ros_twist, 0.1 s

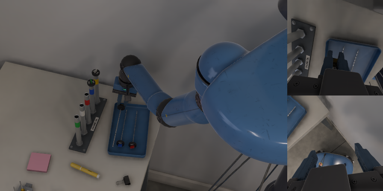R 432 -14 142, 32 12 -94, 36 -93 0, 94. L 590 251 62, 3 12 -99, -54 -83 -12, 15. Camera -510 752 1604, 55 -30 -78, -43 -90 5

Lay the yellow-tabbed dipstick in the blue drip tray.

right_twist: {linear: {x: 0.000, y: 0.000, z: 0.000}, angular: {x: 0.00, y: 0.00, z: 0.00}}
right_gripper: {position: 0.094}
left_twist: {linear: {x: 0.000, y: 0.000, z: -0.078}, angular: {x: 0.00, y: 0.00, z: 0.00}}
left_gripper: {position: 0.000}
